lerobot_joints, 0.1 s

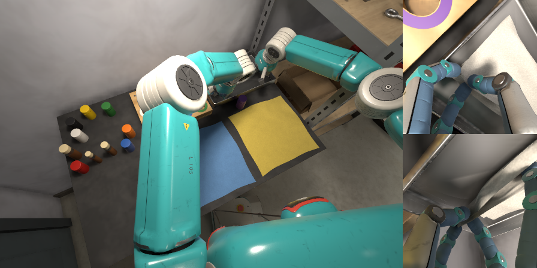R joints 96 11 -110 31 104 -57 20, 690 -94 42, 40 -8 -91, 86 38 34, 0, tips 0 -9 121, 76 0 122, 0 5 120, -23 0 123. L joints 105 22 -117 67 -81 55 90, 603 96 34, 33 13 -93, 85 38 36, 0, tips 0 6 120, 23 0 124, 0 -7 119, -76 0 122. Torso joints 399. Base. Camera 157 237 642, 40 -8 -91, -12 -99 4
{"right_j1.pos": 95.9, "right_j2.pos": 10.7, "right_j3.pos": -109.9, "right_j4.pos": 30.9, "right_j5.pos": 103.8, "right_j6.pos": -56.9, "right_j7.pos": 20.3, "right_grip.pos": 0, "right_thumb_x.pos": 0.0, "right_thumb_y.pos": -9.1, "right_thumb_z.pos": 121.2, "right_index_x.pos": 76.2, "right_index_y.pos": 0.0, "right_index_z.pos": 121.8, "right_middle_x.pos": 0.0, "right_middle_y.pos": 4.6, "right_middle_z.pos": 119.6, "right_ring_x.pos": -23.3, "right_ring_y.pos": 0.0, "right_ring_z.pos": 123.4, "left_j1.pos": 105.2, "left_j2.pos": 21.5, "left_j3.pos": -117.0, "left_j4.pos": 67.4, "left_j5.pos": -81.3, "left_j6.pos": 54.8, "left_j7.pos": 90.1, "left_grip.pos": 0, "left_thumb_x.pos": 0.0, "left_thumb_y.pos": 5.9, "left_thumb_z.pos": 120.5, "left_index_x.pos": 23.3, "left_index_y.pos": 0.0, "left_index_z.pos": 123.7, "left_middle_x.pos": 0.0, "left_middle_y.pos": -6.7, "left_middle_z.pos": 119.3, "left_ring_x.pos": -75.7, "left_ring_y.pos": 0.0, "left_ring_z.pos": 121.9, "t1.pos": 398.7, "forward.pos": 0.0, "left.pos": 0.0, "turn_left.pos": 0.0}

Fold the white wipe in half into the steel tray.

{"right_j1.pos": 95.8, "right_j2.pos": 10.6, "right_j3.pos": -109.5, "right_j4.pos": 30.6, "right_j5.pos": 104.3, "right_j6.pos": -58.5, "right_j7.pos": 19.4, "right_grip.pos": 0, "right_thumb_x.pos": 0.0, "right_thumb_y.pos": -1.6, "right_thumb_z.pos": 117.0, "right_index_x.pos": 74.8, "right_index_y.pos": 0.0, "right_index_z.pos": 121.4, "right_middle_x.pos": 0.0, "right_middle_y.pos": -3.7, "right_middle_z.pos": 114.0, "right_ring_x.pos": -23.0, "right_ring_y.pos": 0.0, "right_ring_z.pos": 123.3, "left_j1.pos": 104.9, "left_j2.pos": 21.2, "left_j3.pos": -116.6, "left_j4.pos": 67.1, "left_j5.pos": -80.3, "left_j6.pos": 55.6, "left_j7.pos": 89.8, "left_grip.pos": 0, "left_thumb_x.pos": 0.0, "left_thumb_y.pos": -1.7, "left_thumb_z.pos": 116.0, "left_index_x.pos": 23.3, "left_index_y.pos": 0.0, "left_index_z.pos": 123.8, "left_middle_x.pos": 0.0, "left_middle_y.pos": 4.2, "left_middle_z.pos": 112.5, "left_ring_x.pos": -75.4, "left_ring_y.pos": 0.0, "left_ring_z.pos": 121.4, "t1.pos": 398.8, "forward.pos": -0.1, "left.pos": 0.0, "turn_left.pos": 0.0}
